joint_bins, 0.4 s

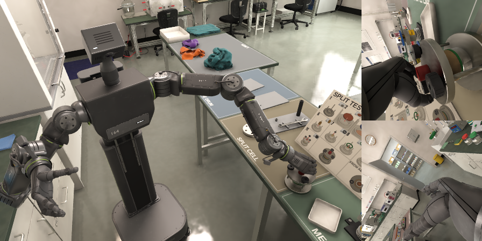R joints 16 54 19 141 49 -67 132, 476 -271 409, 69 73 4, 71 -65 -27, 81, tips 13 -10 103, 18 89 104, 3 90 105, -11 90 102, -24 88 86. L joints 89 54 -120 69 23 -46 38, 646 536 87, 11 81 -58, -99 14 0, 20, tips 13 -16 105, 12 -62 105, 5 -36 62, -8 -34 55, -18 -33 50. Torso joints 742. Base. Camera 936 -198 852, -70 39 -60, 54 84 -8

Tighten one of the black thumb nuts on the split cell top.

129 128 128 128 128 128 128 255 128 128 128 128 128 128 128 128 128 128 128 128 128 128 128 121 100 132 91 157 93 132 64 128 128 128 128 128 128 128 128 128 128 128 128 128 128 128 127 128 128 128
